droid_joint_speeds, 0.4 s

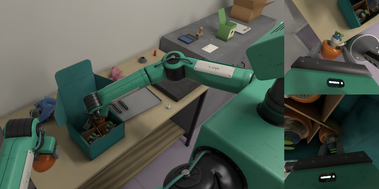R joints 84 -13 -113 55 -110 76 -55, 692 120 92, 40 -25 -88, 73 67 13, 30. L joints 59 76 -58 112 -98 80 -9, 544 425 229, 22 -12 -97, -67 -74 -6, 76. Torso joints 695. Base. Camera 31 467 906, 52 -52 -68, -68 -74 4

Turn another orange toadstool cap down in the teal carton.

[-0.03, -0.07, -0.03, -0.10, 0.00, 0.05, -0.05, 0.82, 0.00, 0.00, 0.00, 0.00, 0.00, 0.00, 0.00, 0.38, 0.000, 0.000, 0.000, 0.000]
